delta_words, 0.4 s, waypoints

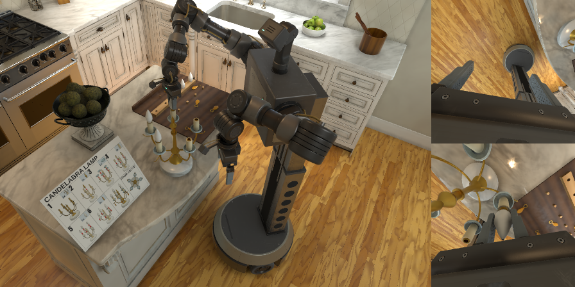R -170 1029 1226, 0 100 -1, -53 1 85, 30. L 65 900 737, 0 100 0, -21 0 98, 110. Base. Camera 1341, 3 73 69, 100 -4 0

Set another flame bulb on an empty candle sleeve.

R down 3 cw 25 close 5 L right 0 B500500500
